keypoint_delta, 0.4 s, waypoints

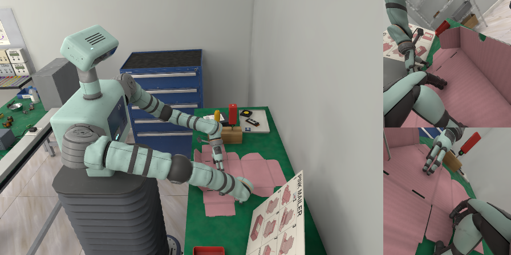R 171 913 829, 5 99 11, 34 -12 93, 32, tips 12 8 91, 13 70 91, 5 36 63. L 76 902 1003, 2 100 -2, -22 3 98, 81, tips 13 8 102, 18 -89 104, 3 -90 105. Base. Camera 1745, -3 55 84, 100 6 0

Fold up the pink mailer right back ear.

R501502501500500506497500498t501503499i500500500m501500500 L501511498497497496491504517t500497500i500500500m501505502 B500500500
